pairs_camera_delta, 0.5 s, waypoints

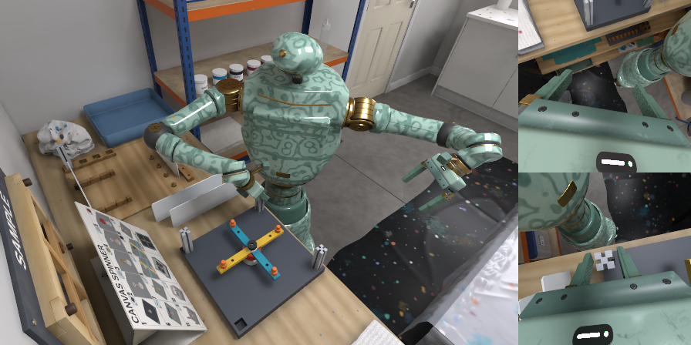R 7 77 1124, 41 38 83, 61 56 -56, 44. L 468 62 930, -60 61 53, -7 -69 72, 110. Base. Camera 934, 4 -73 -68

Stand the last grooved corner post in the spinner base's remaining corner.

R: position x=-18 y=-30 z=-42 rotation rx=-0.3 ry=+0.0 rz=+0.4 | L: position x=+0 y=+0 z=+0 rotation rx=-0.2 ry=-0.3 rz=-0.6 | base forward=+0 left=+0 turn_left=+0.0
